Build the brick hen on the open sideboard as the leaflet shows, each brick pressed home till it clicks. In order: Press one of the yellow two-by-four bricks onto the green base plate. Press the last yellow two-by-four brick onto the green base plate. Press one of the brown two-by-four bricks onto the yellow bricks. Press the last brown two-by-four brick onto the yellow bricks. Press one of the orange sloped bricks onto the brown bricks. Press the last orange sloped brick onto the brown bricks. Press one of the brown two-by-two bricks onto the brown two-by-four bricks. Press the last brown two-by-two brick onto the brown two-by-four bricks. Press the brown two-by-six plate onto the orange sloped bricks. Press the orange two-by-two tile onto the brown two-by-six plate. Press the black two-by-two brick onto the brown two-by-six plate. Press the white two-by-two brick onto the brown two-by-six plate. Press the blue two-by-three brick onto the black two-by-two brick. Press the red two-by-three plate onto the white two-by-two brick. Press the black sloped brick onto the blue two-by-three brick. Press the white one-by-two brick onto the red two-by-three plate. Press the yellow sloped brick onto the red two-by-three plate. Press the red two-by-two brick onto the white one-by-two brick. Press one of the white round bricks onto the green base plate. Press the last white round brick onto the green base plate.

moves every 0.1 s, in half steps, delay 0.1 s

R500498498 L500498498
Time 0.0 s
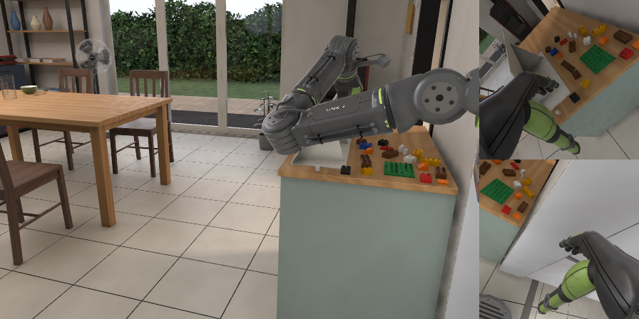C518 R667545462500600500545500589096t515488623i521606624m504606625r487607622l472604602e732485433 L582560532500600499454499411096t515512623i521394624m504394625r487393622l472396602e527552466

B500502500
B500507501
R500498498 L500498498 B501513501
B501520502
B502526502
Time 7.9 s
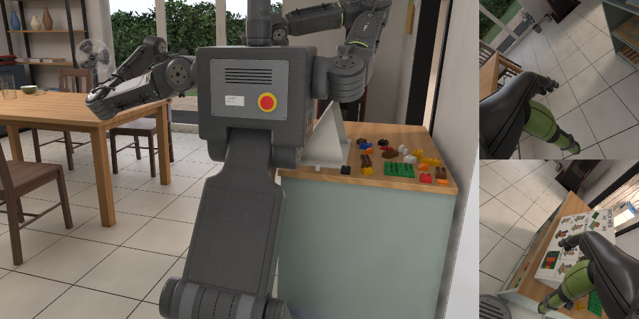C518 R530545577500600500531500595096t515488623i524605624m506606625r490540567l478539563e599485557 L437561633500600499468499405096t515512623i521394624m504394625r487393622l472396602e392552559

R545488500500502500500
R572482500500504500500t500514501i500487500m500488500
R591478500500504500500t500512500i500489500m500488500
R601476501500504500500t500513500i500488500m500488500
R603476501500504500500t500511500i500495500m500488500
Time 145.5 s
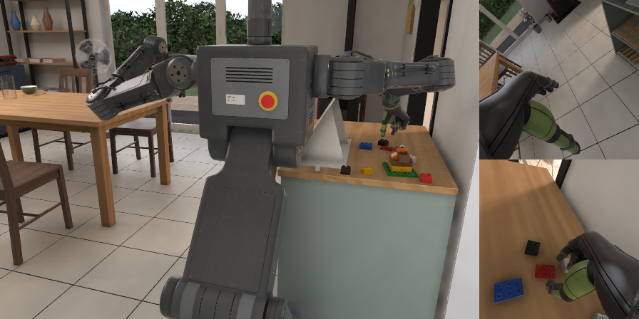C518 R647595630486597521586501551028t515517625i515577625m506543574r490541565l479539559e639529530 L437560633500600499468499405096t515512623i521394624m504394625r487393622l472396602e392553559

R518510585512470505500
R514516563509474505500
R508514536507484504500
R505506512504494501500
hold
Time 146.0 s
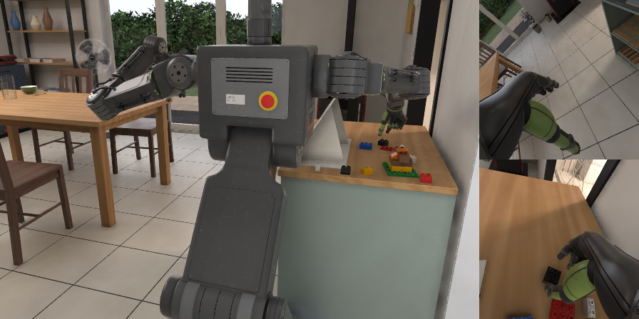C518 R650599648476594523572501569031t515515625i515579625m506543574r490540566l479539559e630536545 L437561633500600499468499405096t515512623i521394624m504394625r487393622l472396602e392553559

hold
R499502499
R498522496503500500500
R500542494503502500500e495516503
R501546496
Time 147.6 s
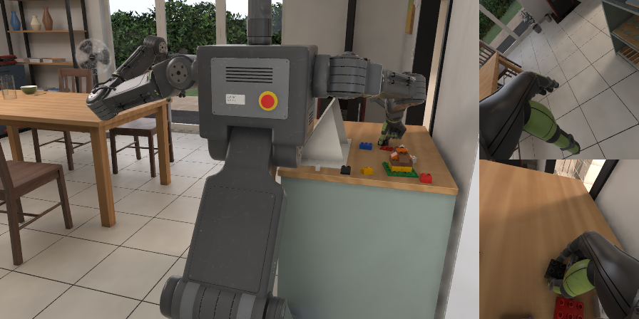C518 R650609647477594525573500569016t515525625i515569626m507543574r490540566l479539559e628541546 L437560633500600499468499405096t515512623i521394624m504394625r487393622l472396602e392553559

Rt502522494i503480494
Rt502521494m500500497r500500497
Rt502522493i503480493m500500497r500500497l501500497
Rm500500497
Rt502521494m500500497r500500497
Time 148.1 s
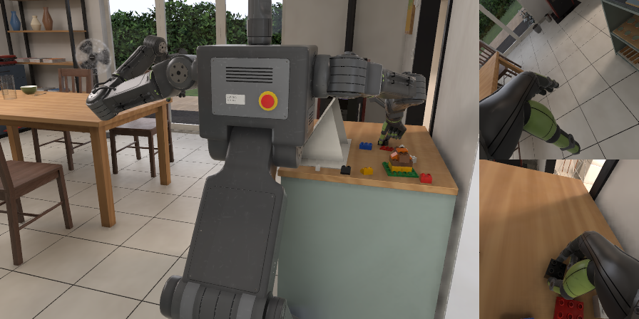C518 R650609647477594525573500569014t515527624i515567625m507544569r490540562l479539555e628541546 L437560633500600499468499405096t515512623i521394624m504394625r487393622l472396602e392553559

Rm500500497r500500497l500500498
hold
R500484494m500500497r500501497l500501498
R499458492500502500500
R506436476497508497500
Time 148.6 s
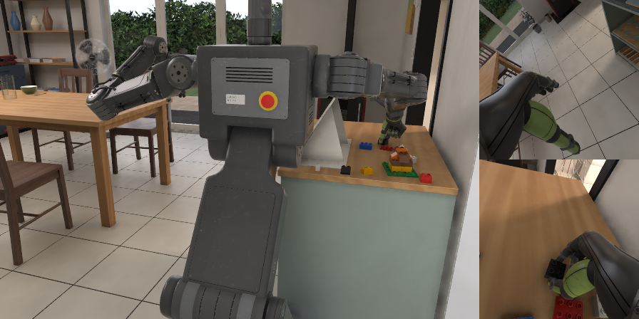C518 R650607647477594525573500569014t515526624i516567625m507544565r491541558l479540552e628541546 L437561633500600499468499405096t515512623i521394624m504394625r487393622l472396602e392553559

R508426451491514492500m500501498r499501499l500501499
R512428433487520491500
R513430426487522491500e532446448
R514434424485520492500r500502499l500501499e524448452
R514434424485520492500
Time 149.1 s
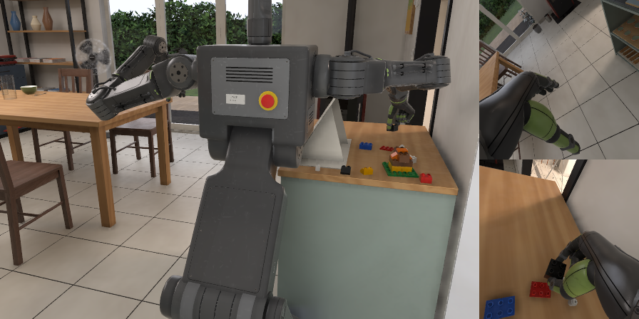C518 R653588632488597520583499556014t515526624i516567625m507545563r490542557l479541551e637527534 L437560633500600499468499405096t515512623i521394624m504394625r487393622l472396602e392553559

R512434423484522494500
R514434421483522493500
R514434424484520494500
R514438430484520494500
R512446438484518497500
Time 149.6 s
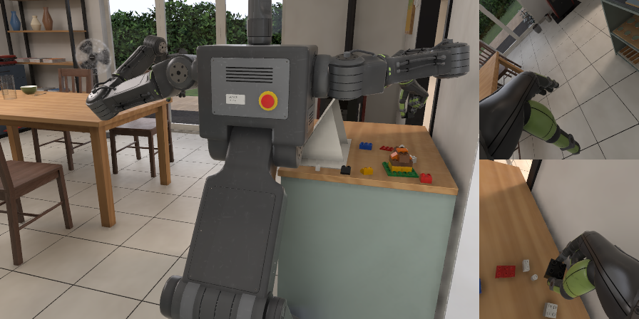C518 R657570611497600508592499539014t515526624i516567625m507545563r490543556l478542550e642518521 L437560633500600499468499405096t515512623i521394624m504394625r487393622l472396602e392553559

R508456449487514499500
R506470466490508499500
R503484484496504499500
hold
hold
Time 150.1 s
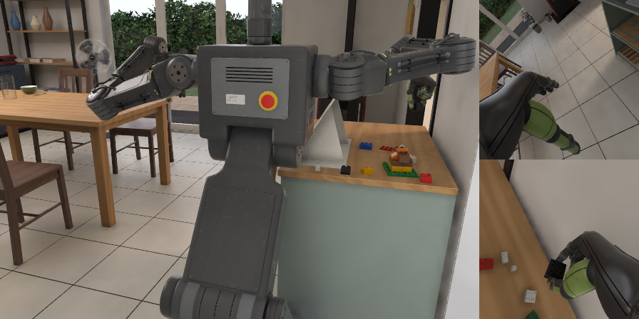C518 R659562602500600501595500530014t515526624i516567625m507545563r490543556l478542550e643515516 L437560633500600499468499405096t515512623i521394624m504394625r487393622l472396602e392552559

hold
B500504500
B501516499
B501530497
R487494502 B501540496
B501541497
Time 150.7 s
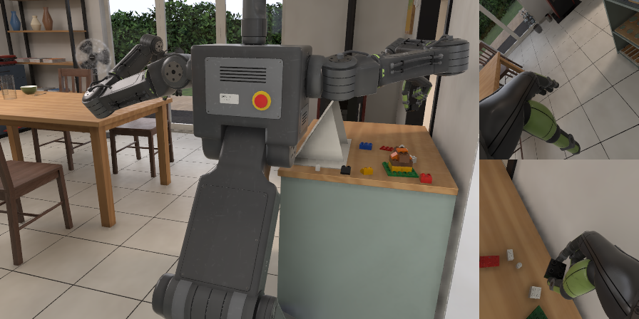C518 R653563603499600501596501529014t515526624i516567625m507545563r490543556l478542550e637515518 L431560636499600499468499405096t515512623i521394624m504394625r487393622l472396602e386553561

B501534498
B501520498
B503510498
B509513498
B516525498
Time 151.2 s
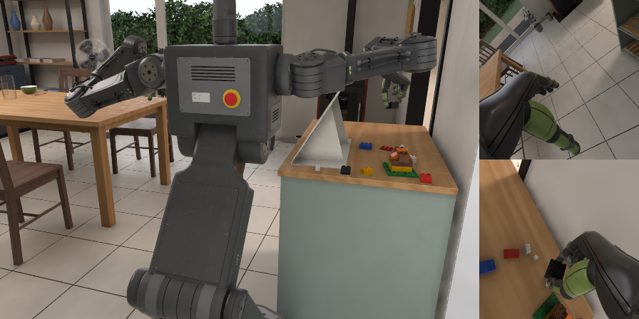C518 R640562608500600501596500529014t515526624i516567625m507545563r490543556l478542550e623515522 L418560642500600499467499406096t515512623i521394624m504394625r487393622l472396602e372552569

B521535497
B522537497
B518530497
B509515498
hold
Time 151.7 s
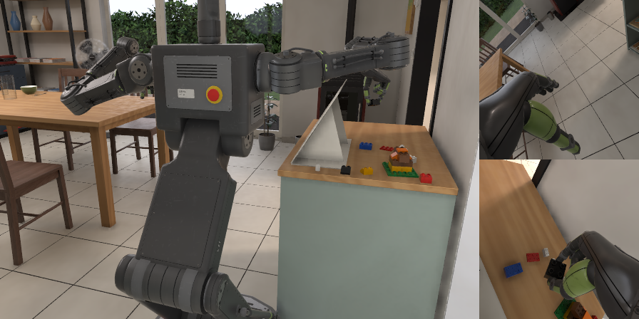C518 R627562624501600500596499528014t515526624i516567625m507545563r490543556l478542550e611514536 L405562660501600498466499406096t515512623i521394624m504394625r487393622l472396602e361553584

hold
hold
hold
hold
hold
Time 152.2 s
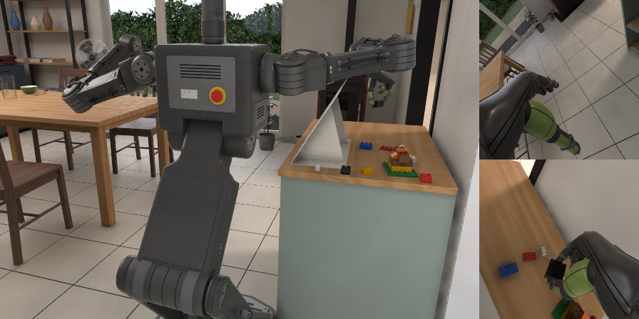C518 R630562620499600501596500528014t515526624i516567625m507545563r490543556l478542550e611515536 L408560657499600499466499406096t515512623i521394624m504394625r487393622l472396602e361553585

hold
hold
hold
R505510473504506501500
R508522450509514502500
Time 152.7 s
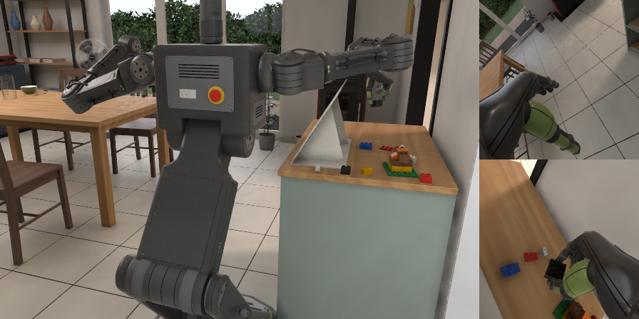C518 R629563621500600501596500527014t515526624i516567625m507545563r490543556l478542550e610515536 L408560658500600499466499406096t515512623i521394624m504394625r487393622l472396602e361553585

R514530428513518503500
R516534416517522504500
R516540409519524503500
R516540409517524501500
R515540408517524501500
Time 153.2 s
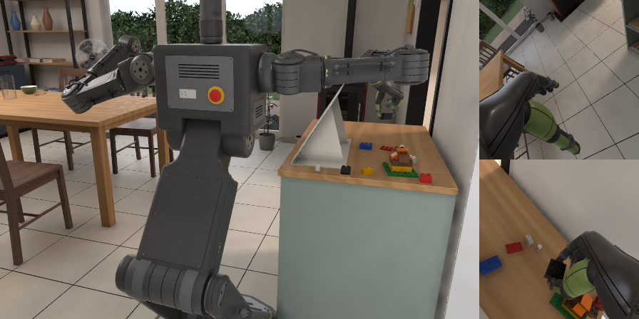C518 R633572600499599516600500508014t515526624i516567625m507545563r490543556l478542550e613522516 L408560658500600499466499406096t515512623i521394624m504394625r487393622l472396602e361553585

R515538411518524500500
R514538415517522499500
R512538424514520499500
R509536440511518499500t503521494
R507532461508514499500
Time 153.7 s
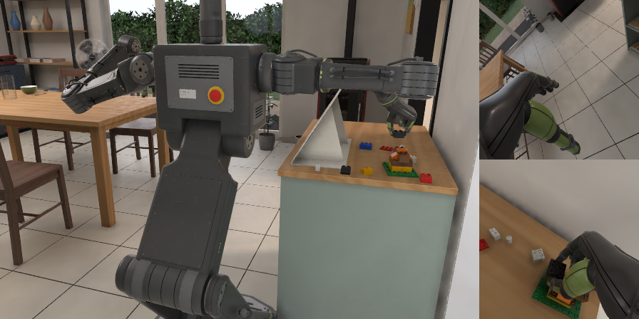C518 R638583578504595531599500487014t515526624i516567625m507545563r490543556l478542550e608528492 L408560658500600499466499406096t515512623i521394624m504394625r487393622l472396602e361552585

R503520481506508500500
hold
hold
hold
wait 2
R500498503
